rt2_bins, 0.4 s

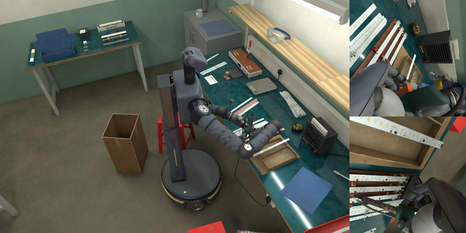R 435 -167 858, -24 87 -43, -51 -49 -71, 25, tips 14 27 124, 23 65 125, 6 68 125, -10 43 56, -22 42 50. L 417 -153 915, 44 -90 8, -73 -30 62, 35, tips 16 -11 124, 15 -77 125, 6 -45 63, -10 -42 56, -22 -42 51. Base. Camera -104 -1379 2293, 1 72 -70, 99 -11 -10

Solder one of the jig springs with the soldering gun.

0 130 128 126 128 128 128 229 129 128 128 128 128 128 128 128 128 128 128 128 128 128 128 129 128 126 128 128 128 203 128 128 128 128 128 128 128 128 128 128 128 128 128 128 128 128 128 128
